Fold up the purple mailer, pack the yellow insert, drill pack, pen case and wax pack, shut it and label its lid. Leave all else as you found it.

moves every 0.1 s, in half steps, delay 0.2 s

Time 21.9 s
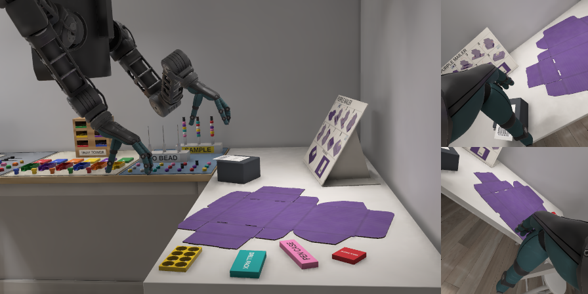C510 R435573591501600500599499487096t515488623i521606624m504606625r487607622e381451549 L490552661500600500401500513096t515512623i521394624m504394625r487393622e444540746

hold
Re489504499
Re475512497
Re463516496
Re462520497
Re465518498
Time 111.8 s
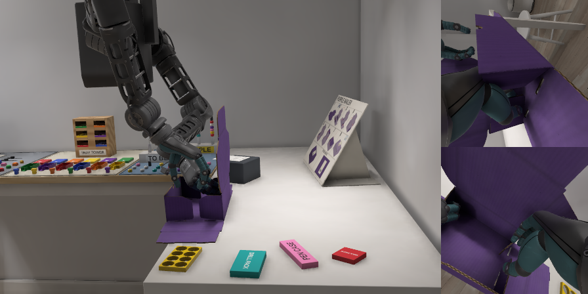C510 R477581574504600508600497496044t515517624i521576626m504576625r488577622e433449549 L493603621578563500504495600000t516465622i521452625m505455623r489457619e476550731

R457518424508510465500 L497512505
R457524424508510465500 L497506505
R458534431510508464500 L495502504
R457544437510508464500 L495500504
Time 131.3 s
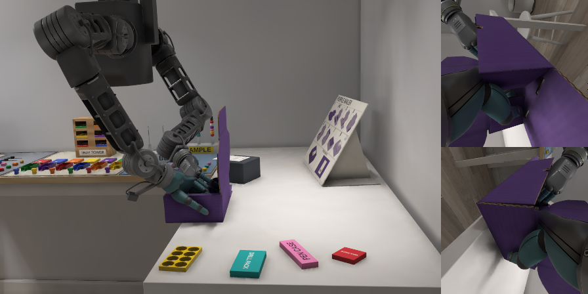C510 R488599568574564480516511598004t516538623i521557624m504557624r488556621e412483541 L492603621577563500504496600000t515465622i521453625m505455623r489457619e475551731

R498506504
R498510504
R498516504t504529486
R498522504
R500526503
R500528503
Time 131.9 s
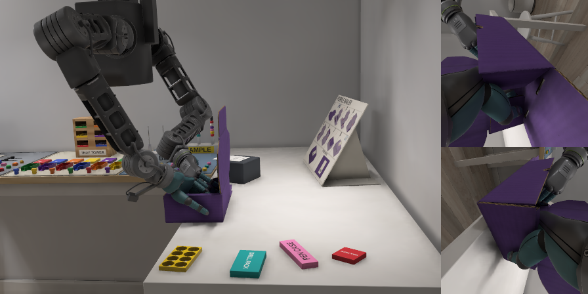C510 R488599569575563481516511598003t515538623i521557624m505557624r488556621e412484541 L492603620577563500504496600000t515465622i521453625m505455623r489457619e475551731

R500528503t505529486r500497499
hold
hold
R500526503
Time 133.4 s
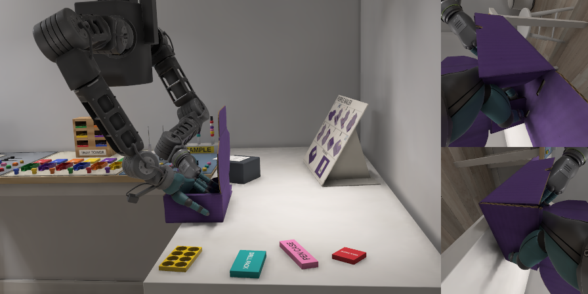C510 R488600569574564481516511598003t513538623i521556623m505556624r488556621e412485542 L493603621579561502501495600017t515475623i521442625m504443623r488445621e472552731

L507494522500500500500t501523493m500481500r500483499
L502482519501500507500t503508496
L497468515500500516500t502500500i500499500
L490454513500500526500t498487505
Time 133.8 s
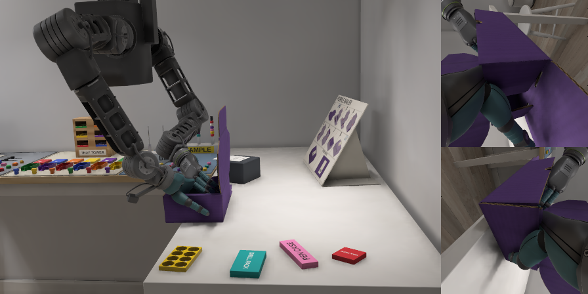C510 R488600569574564481516511598003t513538623i521556623m505556624r488556621e412485542 L494602624580561502501495600096t517523618i521402625m504404626r488405622e472553735

L486444511499498534500t497482507r500499500
L482440512496496537500t497484505
L477444513492494535500e510498512
L474454518487490531500
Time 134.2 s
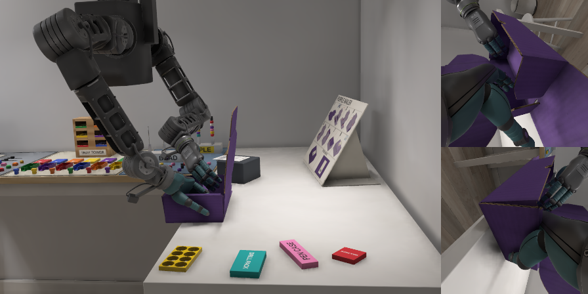C510 R488600569574564481516511598003t513538623i521556623m505556624r488556621e412485542 L492594626569572502501496600096t516514622i521401625m504402626r487401622e474552738

L475462523483486529500
L471470528480484529500
L471472528477482526500
L474482531476480522500
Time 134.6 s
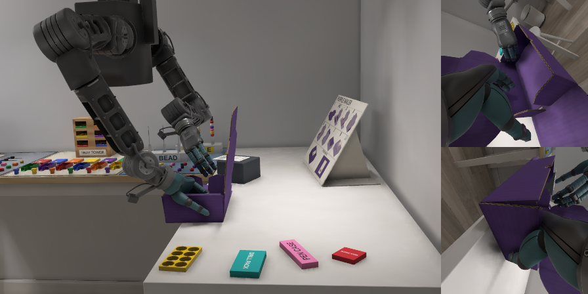C510 R488600569574564481516511598003t513538623i521556623m505556624r488556621e412485541 L486584628551586499495505600089t515506624i521401625m504402626r487401622e474553742

L479492532476476514500
L485504532476472509500
L488514533477470503500
L489520534477470500500
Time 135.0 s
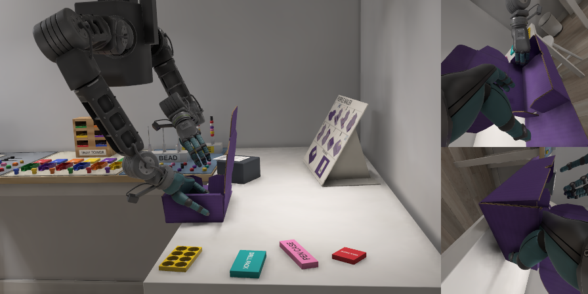C510 R488600569574564481516511598003t513538623i521556623m505556624r488556621e412485542 L481580633538592490480519596089t515505624i521401625m504402626r487401622e467556750

L490520536476468499500
L492520535476468499500
L492522535476468499500
L489522534478468498500
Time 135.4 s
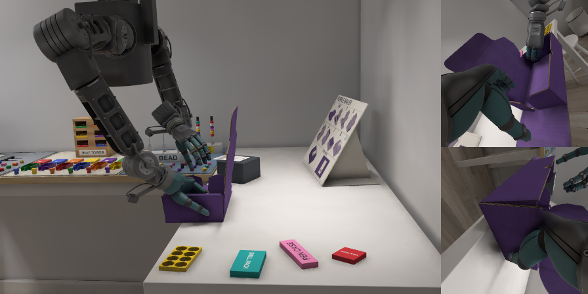C510 R488600569574564481516511598003t513538623i521556623m505556624r488556621e412485541 L478583638539590482460534585089t515505624i521401625m504402626r487401622e454560758

L490522536478468498500
L492520535476468499500e448498518
L492520535476468499500
L489520534476468499500
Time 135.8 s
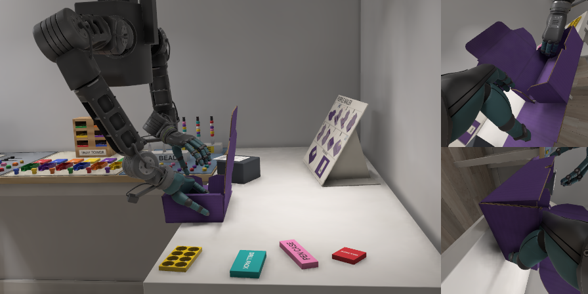C510 R488600569574564481516511598003t513538623i521556623m505556624r488556621e412485541 L476587644544587477443547568089t515505624i521401625m504402626r487401622e440560764

L489520534476468499500
L492520535476468499500
L492520535476468499500
L491520533477468500500
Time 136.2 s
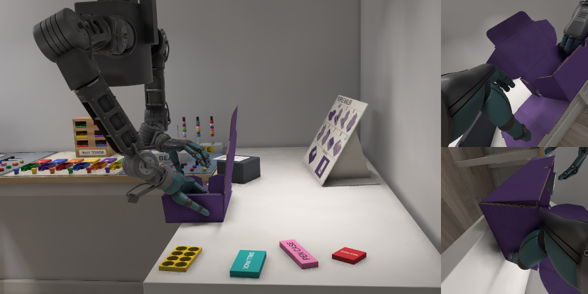C510 R488600569574564481516511598003t513538623i521556623m505556624r488556621e412485542 L475590650550582473431557545089t515505624i521401625m504402626r487401622e431560766

L489520534477468500500
L491520533476468499500
L489522534476470499500
L491520530476470499500
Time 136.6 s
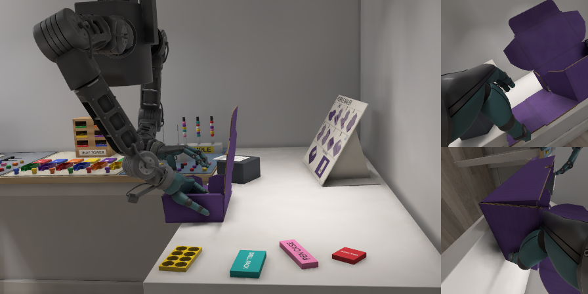C510 R488600569574564481516511598003t513538623i521556623m505556624r488556621e412485542 L473594655555578471424562523089t515505624i521401625m504402626r487401622e425559766

L491518530480472501500
L493514523484478500500
L495510519490486500500
hold
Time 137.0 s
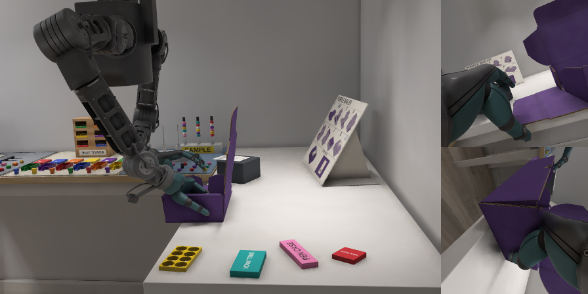C510 R488600569574564481516511598003t513538623i521556623m505556624r488556621e412485541 L471598661562573471423563493089t515505624i521401625m504402626r487401622e420559763

L501502507500496500500
hold
hold
hold
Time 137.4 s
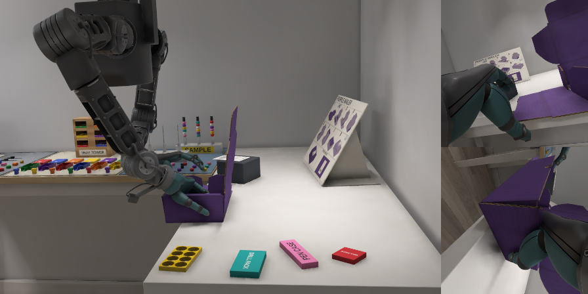C510 R488600569574564481516511598003t513538623i521556623m505556624r488556621e412485542 L471599663564571471424563485089t515505624i521401625m504402626r487401622e418559762

hold
hold
L501500507
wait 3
R500528503
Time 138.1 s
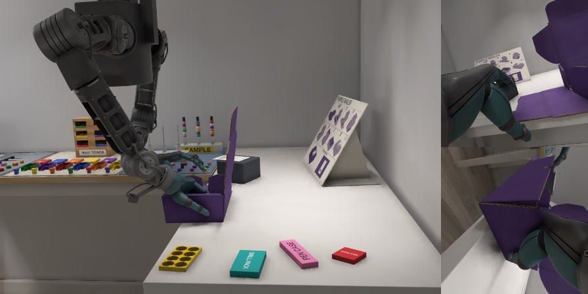C510 R488600569574564481516511598003t513538623i521556623m505556624r488556621e412485542 L471599663564571472424563485089t515505624i521401625m504402626r487401622e418559762

R500532503
hold
hold
hold
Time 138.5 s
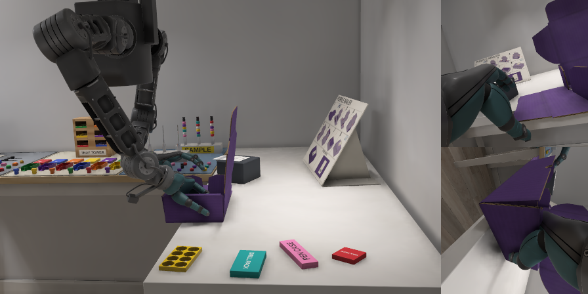C510 R488600569574564481516511598003t512538623i521556623m505556624r488556621e412485542 L471599663564571472424563485089t515505624i521401625m504402626r487401622e418559762

R498534501
R498538501
hold
hold
hold
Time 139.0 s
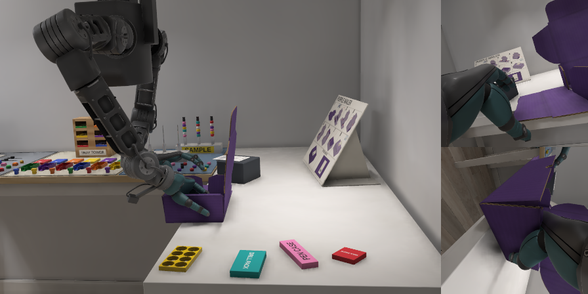C510 R488601569574564481516511598004t512538622i521556623m505556624r488556621e412485542 L471599663564571472424563485089t515505624i521401625m504402626r487401622e418559762

R498528501
R500522503
R500520503
hold
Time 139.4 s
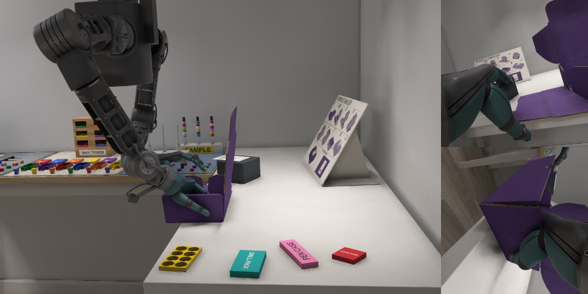C510 R488601569573565480516511598004t511538622i521556623m505556624r488556621e412485542 L471599663564571472424563485089t515505624i521401625m504402626r487401622e418559762

hold
L504512505
L511526504500502500500
L527534502
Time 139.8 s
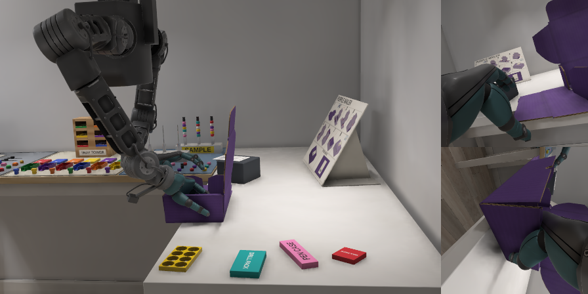C510 R488601569574565480516511598004t512538623i521556624m505556624r488556621e412485542 L471599663564571472424563485089t515505624i521401625m504402626r487401622e418559762

L538532500
L546510499
L544482501497498500500
L534448504494496499500e513500507
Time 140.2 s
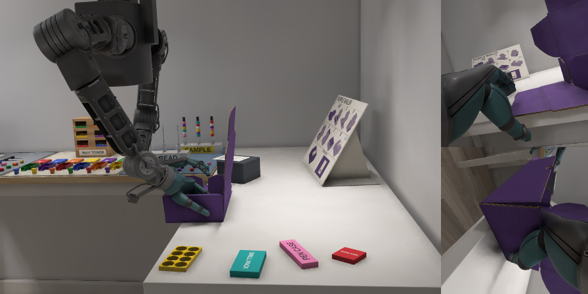C510 R488601569574565480516511598004t512538623i521556624m505557624r488556621e412485542 L476605663564571471424563485089t515505624i521401625m504402626r487401622e421560760

L518426501492494499500
L509412493489492499500t501498501
L505410481488490497500
L499414467488488497500t502496501
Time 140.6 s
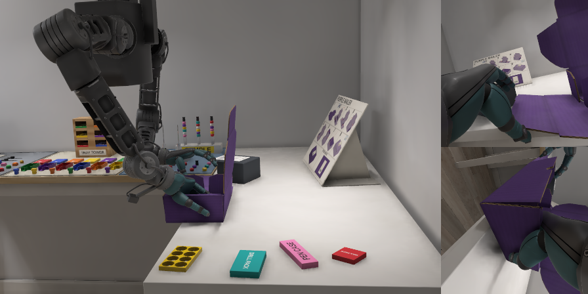C510 R488601569574565480517511598004t512537623i521556624m505556624r488556621e412485542 L482594662565570470424562480091t514508624i521401625m504402626r487401622e424560761

L496422457488488497500
L492432442486488498500t503496501
L493444434488490497500
L492468429492492499500t503497501
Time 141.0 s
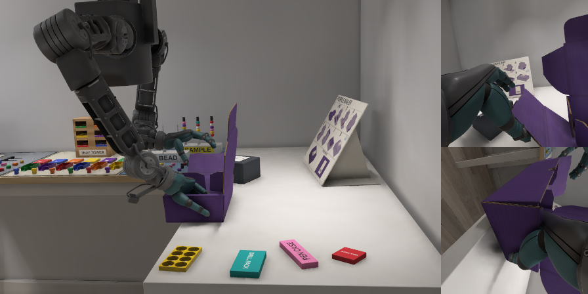C510 R488601568574565481516511598004t512537623i521557624m505556624r488555621e412485542 L482579656568566469427561471090t514506624i521401625m504402626r487401622e420561754

L493496437494496499500e521500430
L494532454e548504454
L497558471500502500500e564508474
L500566484504510502500t502501500e557508495
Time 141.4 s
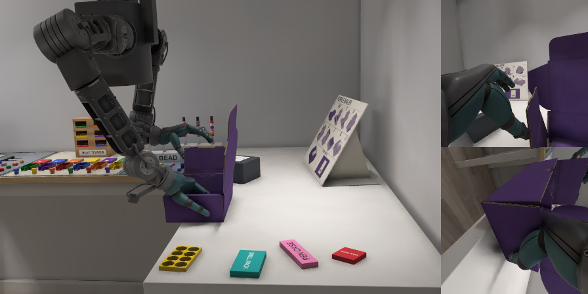C510 R488601569574565480517511598004t512537623i521556624m505556624r488555621e412485542 L481572640571563468429560462087t515503625i521401625m504402626r487401622e420561738

L501556489505518503500e543506512
L504538492508526507500t500504499e531504529
L505522493509530508500
L505510493508526507500t501505499
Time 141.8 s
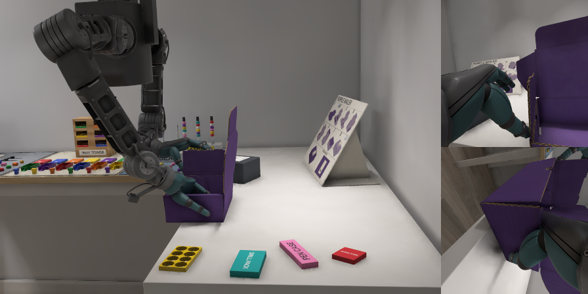C510 R488601569574565480517511598004t512537623i521556624m505556624r488555621e412485542 L481584636567565464426560469085t515502625i521401625m504402626r487401622e431562736

L502506496505518506500
L499502498502508503500t502504499
hold
hold
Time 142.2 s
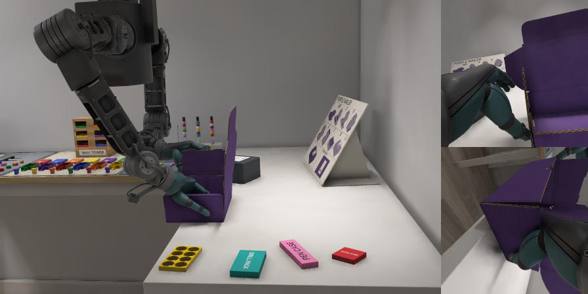C510 R488601569574565480517511598004t512537623i521556624m505556624r488555621e412485542 L481586634558570458419557485088t514504625i521401625m504402626r487401622e435562742

Lt503503500
hold
L503502500503508500500t501488500i500513500m500511499r500511500
L506502495509522498500t501488500m500511500
L509500493515534496500t501489500i500512500m500512500r500511500
L504498492516536495500t501489500i500511500m500512500r500512500
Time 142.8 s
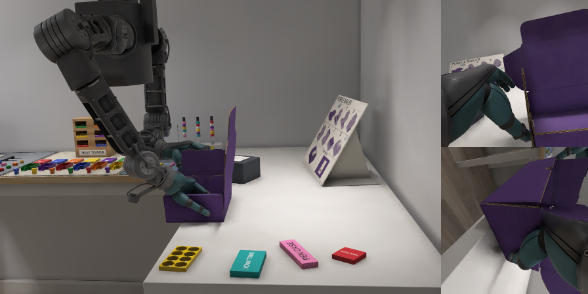C510 R488601569574565480516511598004t512537623i521556624m505556624r488556621e412485542 L481586634557570457419557487084t514504625i521405625m504405626r487403622e435562743

L499496493517534496500t501489500i500505500m500505500r500510500
L495498491519534495500t500496500i500505500m500505500r500505500
L497498493518534493500t500497500i501503500r500502500
L495500491517534492500t501496500i501504500e546492522
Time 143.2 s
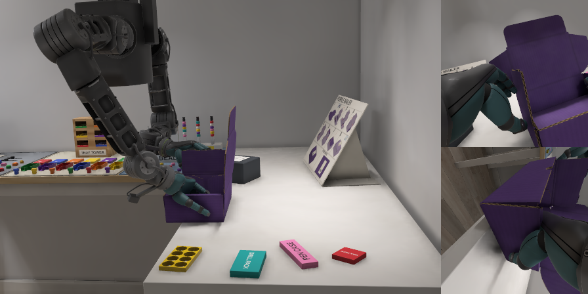C510 R488601569574565480516511598004t512537623i521556624m505556624r488556621e412485542 L482586632550573453420560508056t515490625i521419625m504419625r487418622e442562749

L493504491518534491500t501481497i501511499m500505499
L493504491518534491500t502469493i501519497m500510498
L491506492518534491500t500504500i501500500m499500500
L492506493517534492500t500515502i501495501
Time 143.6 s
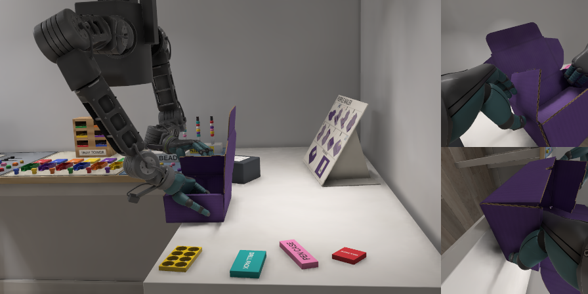C510 R488601569574565480516511598004t512537623i521556624m505556624r488556621e412485542 L481585630542577452430561536043t515480624i520422625m504423625r487421622e450561754

L494508492515532493500t501521503i501491501
L495508494515530493500t500510501i501493501m500498500
L495508497516528495500t500501500e551482506
L496508498515526496500i502498500e551480503
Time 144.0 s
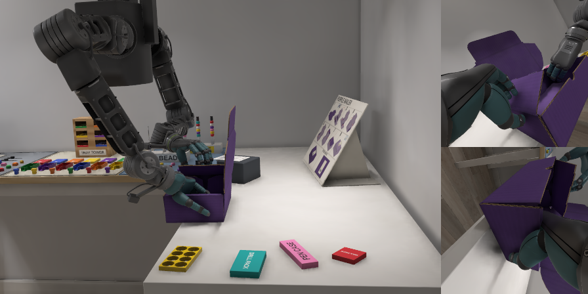C510 R488601569574565480516511598004t512537623i521556624m505556624r488556621e412485542 L480586628536580452444560557045t515484624i520423625m504423625r487421622e459558757

L497506500510518497500t500497500e538484500
L497504500i501502500
Li501503500
L498502501501502502500i500504500
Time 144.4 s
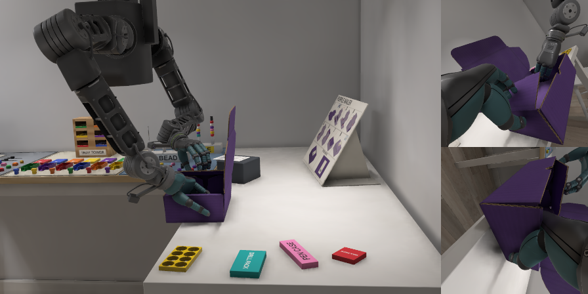C510 R488601569574565480516511598004t512537623i521556624m505556624r488556621e412485542 L479587627532582453457557571049t515485624i521418625m504423625r487422622e467555758

L500502503i500504500
Li500505500
hold
L497506502504502499500i500505500
